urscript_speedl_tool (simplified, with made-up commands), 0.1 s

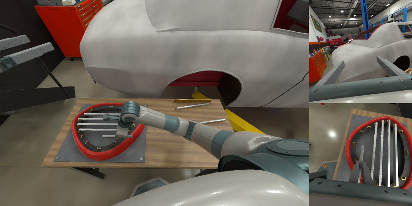R -209 622 271, -43 90 -1, -1 0 100, 11. L -430 188 435, 43 7 90, 90 1 -43, 128. Base. Camera 732, 0 77 63, 100 0 0

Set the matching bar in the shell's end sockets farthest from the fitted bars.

right: speedl(in_tool([0.194, -0.036, 0.123, -0.07, -0.02, 0.10]), a=5)
right: rq_move(255)
left: speedl(in_tool([0.000, 0.000, 0.000, 0.00, 0.00, 0.00]), a=5)
left: rq_move(0)
set_base([0.000, 0.000, 0.00])
